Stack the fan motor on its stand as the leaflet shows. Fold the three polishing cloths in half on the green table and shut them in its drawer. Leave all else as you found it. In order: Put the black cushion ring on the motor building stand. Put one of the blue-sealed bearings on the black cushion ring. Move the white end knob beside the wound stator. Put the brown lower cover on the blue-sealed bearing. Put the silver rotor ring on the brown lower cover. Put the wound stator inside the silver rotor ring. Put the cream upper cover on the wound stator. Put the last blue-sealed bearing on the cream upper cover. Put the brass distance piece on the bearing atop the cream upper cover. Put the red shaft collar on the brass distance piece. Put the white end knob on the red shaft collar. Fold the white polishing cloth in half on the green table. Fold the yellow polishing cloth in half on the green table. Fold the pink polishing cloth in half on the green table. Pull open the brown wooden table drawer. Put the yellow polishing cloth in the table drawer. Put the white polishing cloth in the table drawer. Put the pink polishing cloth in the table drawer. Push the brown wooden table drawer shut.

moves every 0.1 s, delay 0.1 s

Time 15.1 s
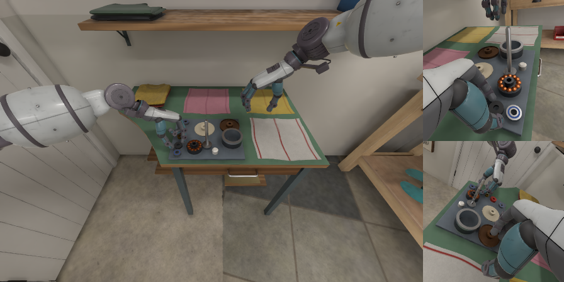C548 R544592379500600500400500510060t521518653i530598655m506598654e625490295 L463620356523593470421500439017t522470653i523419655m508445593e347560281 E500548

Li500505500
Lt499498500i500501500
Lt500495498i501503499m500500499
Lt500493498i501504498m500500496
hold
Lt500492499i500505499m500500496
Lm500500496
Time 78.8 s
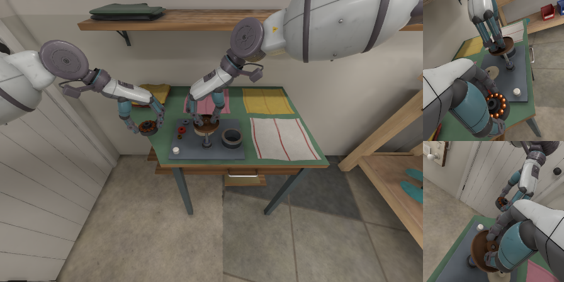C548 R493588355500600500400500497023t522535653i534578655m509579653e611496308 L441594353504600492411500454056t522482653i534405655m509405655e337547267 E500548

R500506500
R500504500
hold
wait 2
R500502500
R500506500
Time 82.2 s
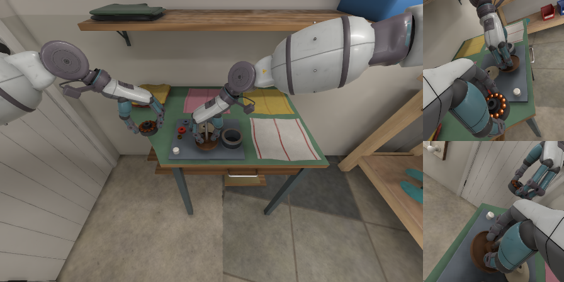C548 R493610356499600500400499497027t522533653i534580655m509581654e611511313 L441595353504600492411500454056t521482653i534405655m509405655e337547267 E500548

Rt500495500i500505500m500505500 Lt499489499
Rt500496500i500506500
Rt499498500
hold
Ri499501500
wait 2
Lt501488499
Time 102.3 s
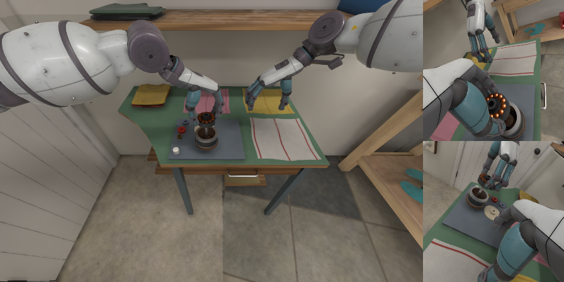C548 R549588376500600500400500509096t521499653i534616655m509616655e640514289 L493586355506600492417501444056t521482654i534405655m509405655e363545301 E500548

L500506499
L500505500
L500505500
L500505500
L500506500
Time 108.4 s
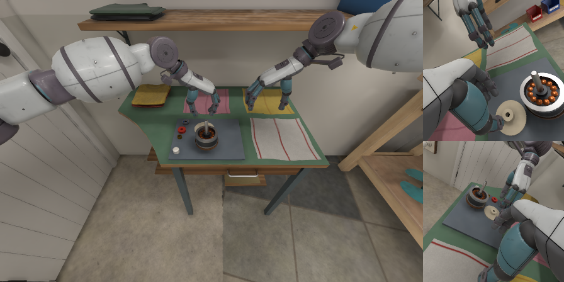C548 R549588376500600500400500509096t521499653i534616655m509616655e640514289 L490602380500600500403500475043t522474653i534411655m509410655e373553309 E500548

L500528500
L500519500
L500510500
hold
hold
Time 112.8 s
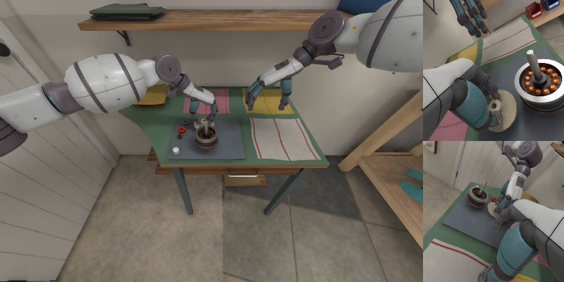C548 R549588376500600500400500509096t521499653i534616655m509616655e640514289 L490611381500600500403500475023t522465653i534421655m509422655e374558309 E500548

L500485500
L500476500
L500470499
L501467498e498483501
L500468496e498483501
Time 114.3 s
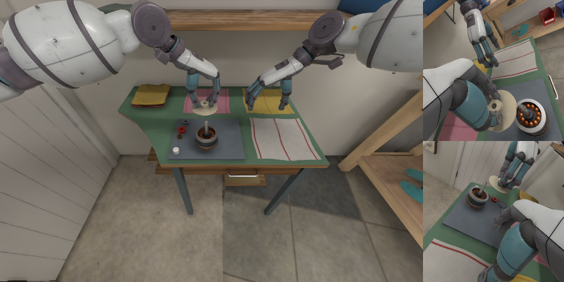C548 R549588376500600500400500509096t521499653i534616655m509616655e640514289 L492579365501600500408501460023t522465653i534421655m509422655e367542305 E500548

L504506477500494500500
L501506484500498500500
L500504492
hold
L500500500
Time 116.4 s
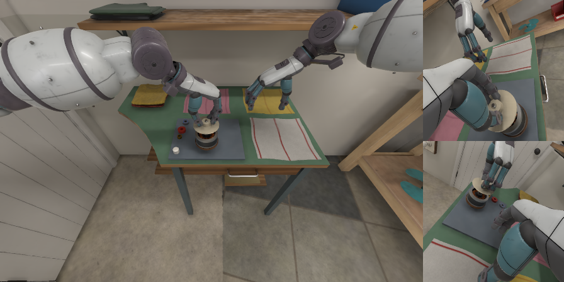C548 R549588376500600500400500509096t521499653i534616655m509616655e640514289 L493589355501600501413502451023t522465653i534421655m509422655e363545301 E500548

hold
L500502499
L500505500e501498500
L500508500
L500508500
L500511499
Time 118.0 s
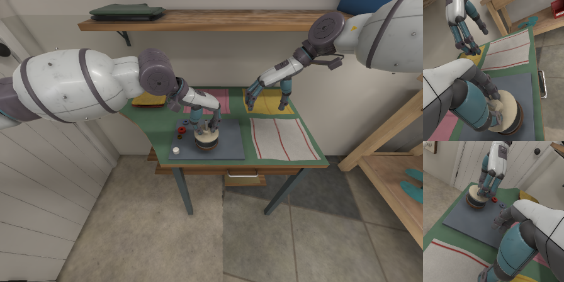C548 R549588376500600500400500509096t521499653i534616655m509616655e640514289 L493599355501600500413501451023t522466653i534422655m509422654e363550301 E500548

Lt500493499i500504499m500502499
Lt500498500i500501500m500501500
Lt500501500i500499500m500499500
hold
Lt500501500i500499500m500499500
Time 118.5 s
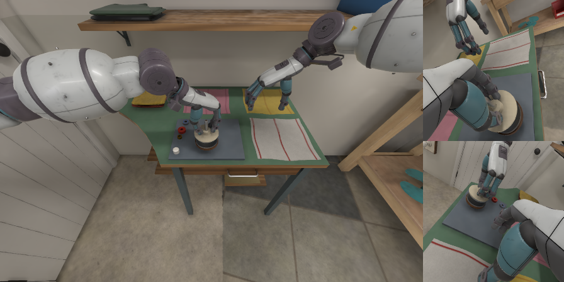C548 R549588376500600500400500509096t521499653i534616655m509616655e640514289 L493599355501600500413501450025t521467654i534421655m509421655e363550301 E500548

Li500499500m500499500
Lt500503500i500497500m500497500
Lt500506500i499492500m500493500
Li500492500m500493500
Lt500502499i500495499m500495500
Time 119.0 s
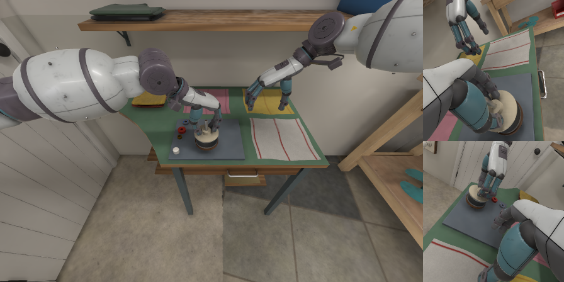C548 R549588376500600500400500509096t521499653i534616655m509616655e640514289 L493599355501600500413501450036t521472654i534415655m509415654e363550301 E500548

hold
hold
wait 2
L500492500m500499500
L500483500t500502500i500498500m500498500
L500473500e500485502
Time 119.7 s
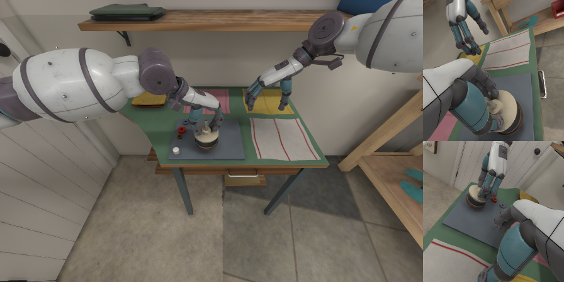C548 R549588376500600500400500509096t521499653i534616655m509616655e640514289 L493598355501600500413501450040t521472653i534412654m509412655e363550301 E500548

L500467500i500498500m500498500e502481503
L498467503500501500500t500502500i500498500m500498500
L495472508m500498500
L489485517499502500500t500505500i500495500m500495500
L483496525498503500500t500502500i500498500m500498500
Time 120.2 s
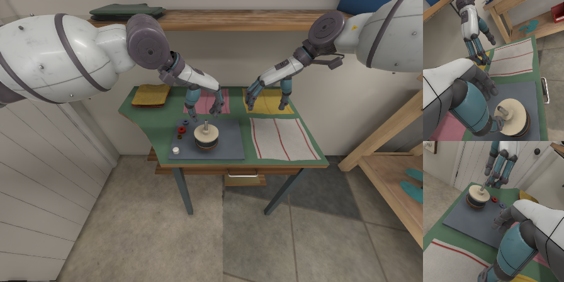C548 R549588376500600500400500509096t521499653i534616655m509616655e640514289 L492583356501600500413501451046t521475653i534409654m509409655e363542302 E500548

L479503530497504499500t500505500i500496500m500496500
L478504532497504499500t500502500i500499500m500499500e500503500
L479504531498504500500t500505500i500496500m500496500
L480504530498503500500t500501500i500499500m500499500
L481511527498502500500t500504501i500496501m500496500
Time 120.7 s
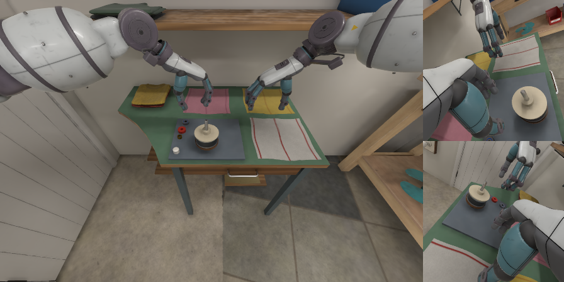C548 R549588376500600500400500509096t521499653i534616655m509616655e640514289 L483582369502600496410500457055t521479653i534404654m509404655e363543302 E500548

L482519525t500501501i500499501m500499500
L484524523t501504500i500496500m500496500
L485526521t501501500i500499500m500499500e501509500
L485527520t500504500i500496500m500496500e502508501
L485525520501500500500t500501500i500499500m500499500
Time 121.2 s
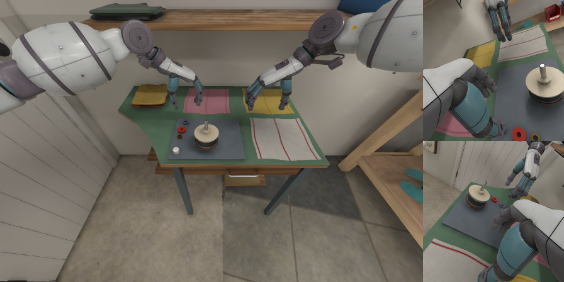C548 R549588376500600500400500509096t521499653i534616655m509616655e640514289 L473592384502600493409499459064t521484653i534399655m509400655e365549303 E500548

L488522517t500504500i500496500m500496500
L492516512t500507500i500494500m500493500
L496508506t500510500i500491500m500490500
Lt500511500i500490500m500490500
Lt500511500i500489500m500490500
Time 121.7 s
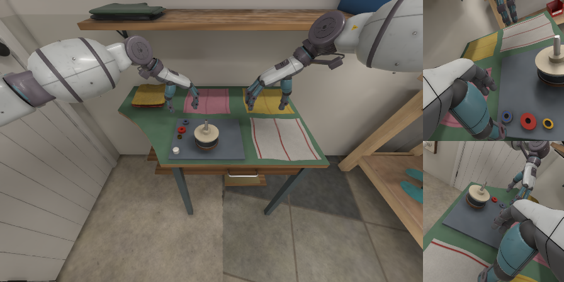C548 R549588376500600500400500509096t521499653i534616655m509616655e640514289 L467602391503600494409500459080t521492654i534392655m509391655e366553303 E500548

Lt500511500i499489500m500489500
Lt500508500
hold
Li499498500m499502500
Lt500502499i496497499m498526495
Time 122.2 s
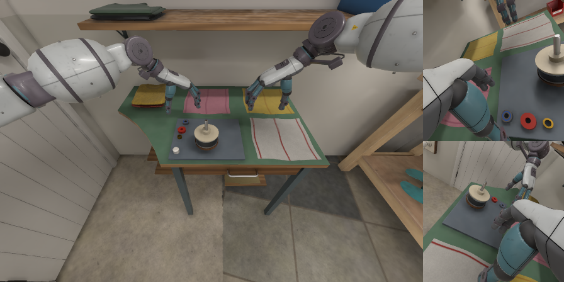C548 R549588376500600500400500509096t521499653i534616655m509616655e640514289 L467602392502600494409500459110t521507653i533377655m509377655e366553303 E500548

Lt500504499i492495498m498550477
Lt500506499i491495498m500557451
Li493496499m501538448
Lm501515471
hold
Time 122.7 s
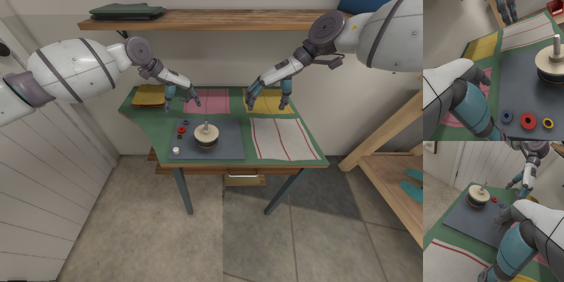C548 R549588376500600500400500509096t521499653i534616655m509616655e640514289 L467602392502600494409500459086t521513652i523370653m508442607e366553303 E500548

Lm500501494
hold
hold
L500503500t500492501i499503501
L500507500t500491501i499507501
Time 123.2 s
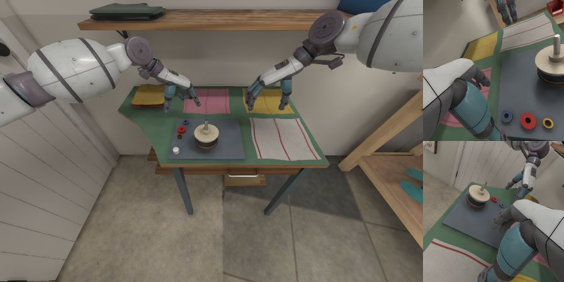C548 R549588376500600500400500509096t521499653i534616655m509616655e640514289 L467602392502600494409500459084t521513652i522372653m508446593e366553303 E500548

L500512500t500489501i499510501
L500515500t500493500i500510500
L500516500t500492500i500509500
L500516500t500491500i500509500e501504500
L500516500t500490500i500510500
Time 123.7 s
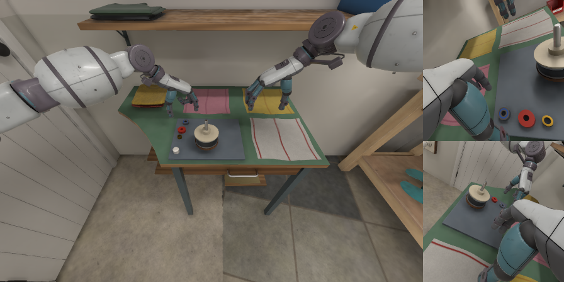C548 R549588376500600500400500509096t521499653i534616655m509616655e640514289 L467608392502600494409500459064t521500653i521385655m508446593e366556303 E500548

L500515500t500491498i500511494
L500513500t501490492i502511488
L500510501t503489484i503509484
L500511500t503490483i503508487
L500512500t501496490i501503493
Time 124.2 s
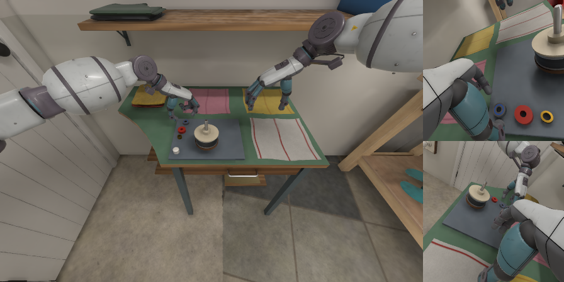C548 R549588376500600500400500509096t521499653i534616655m509616655e640514289 L467616392502600494409500459036t523481645i523405642m508446593e366559302 E500548

L500509500t500496495i501502497
Lt500495498i500499502m500500499
Lt500500499i500501500m501500500
Lt500503501
Lt500501501i501504498m500500499
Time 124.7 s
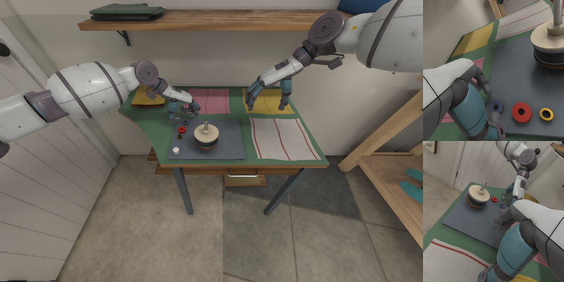C548 R549588376500600500400500509096t521499653i534616655m509616655e640514289 L467620392503600494409500459026t524474633i525408636m508446592e367561302 E500548

L500502500t500498500i500501500m499500500
L500504500t500499499i500502499
L500506500t500499499i500499500m500500501
L500507500i500499500
L500509500499500500500
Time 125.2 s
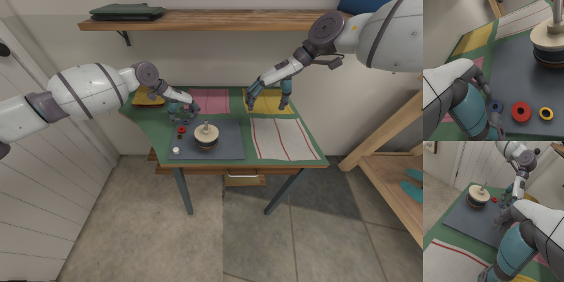C548 R549588376500600500400500509096t521499653i534616655m509616655e640514289 L467621392502600494409500459025t524474633i525411635m508446593e367562302 E500548

L499509500
L499507500e500500500
L500504500e499498500
hold
L500501500
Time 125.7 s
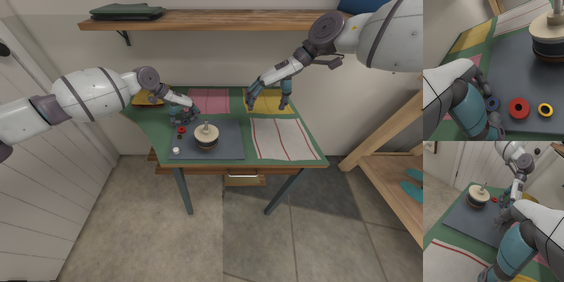C548 R549588376500600500400500509096t521499653i534616655m509616655e640514289 L467624392503600493409500459025t524474633i525410635m508446593e367563302 E500548

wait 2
Lt500499500i500501500
Lt500495500i500505500
hold
Lt500496500i501505500
Li501505500
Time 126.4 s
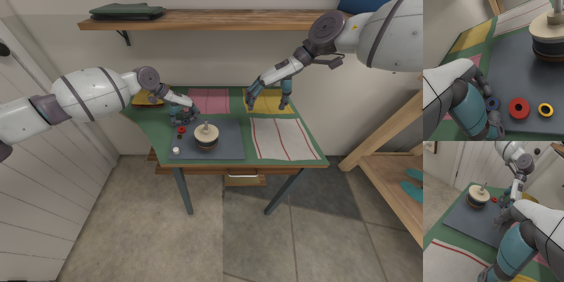C548 R549588376500600500400500509096t521499653i534616655m509616655e640514289 L467625392502600493409500459020t524470633i525414635m508446593e367562302 E500548

Lt500498500
Lt500498500i500504500
Lt500497500i500504500
Lt500501500i499500500
Lt500499499i500501499m500500498
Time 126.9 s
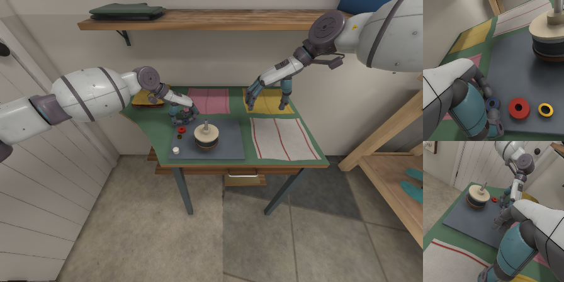C548 R549588376500600500400500509096t521499653i534616655m509616655e640514289 L467625392502600493409500459014t524467633i526420635m508446593e367562302 E500548

Lt500498499i500502499m500501496
Lt500496499i501504499
Lm500500496
Lm500500496
Lm500500496
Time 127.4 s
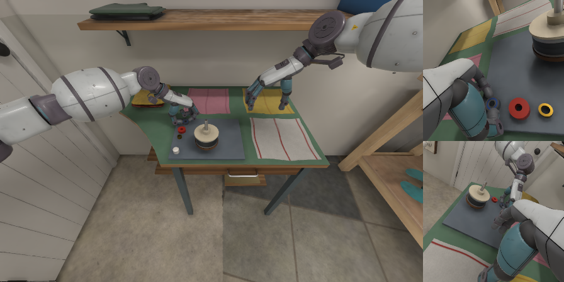C548 R549588376500600500400500509096t521499653i534616655m509616655e640514289 L467624392502600493409499459012t524466633i526420635m508446589e367562302 E500548

Lm500500496
L500498500i500504499m500500496
L500495500
L500492500m500499498
L500492500
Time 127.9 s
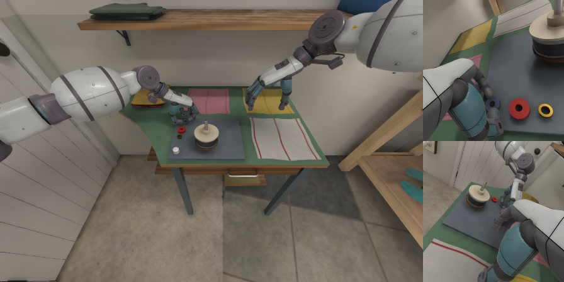C548 R549588376500600500400500509096t521499653i534616655m509616655e640514289 L467624392502600493409499459012t524466633i526421635m508446582e367562302 E500548

L500492500
L500492500
L500492500
L500492500
L500492500
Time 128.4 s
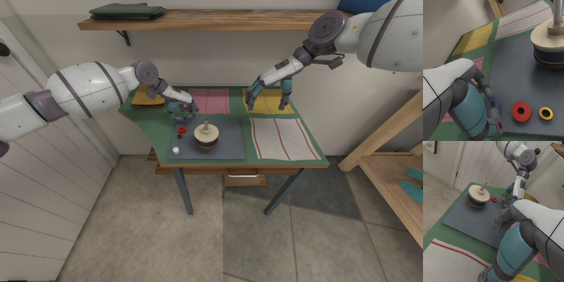C548 R549588376500600500400500509096t521499653i534616655m509616655e640514289 L467619391502600493409500459012t524466633i526421635m508445581e367561302 E500548

L500493501
L500495501
hold
hold
hold
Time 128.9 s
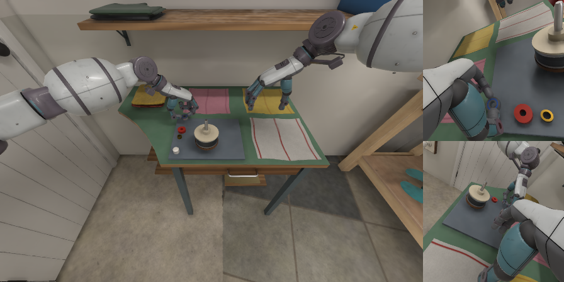C548 R549588376500600500400500509096t521499653i534616655m509616655e640514289 L467616392502600493409499459012t524466633i526421635m508445581e367560303 E500548

L501494499
L502485497
L503475496e497486500
L503469495
L504466495
L504467495
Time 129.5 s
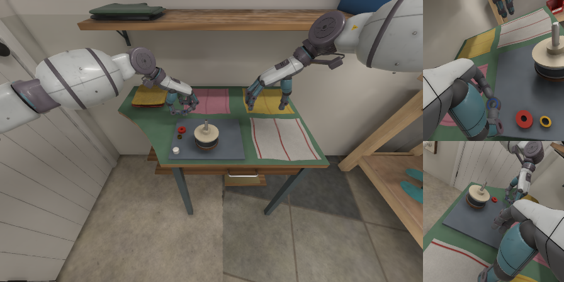C548 R549588376500600500400500509096t521499653i534616655m509616655e640514289 L468607390502600494409500459012t524466633i526421635m508445581e366555303 E500548

L506471491499499500500
L510476486499497501500e498485500
L514481481498496502500e498485500
L518485476497495502500e499488500
L519489474497495502500e500489501
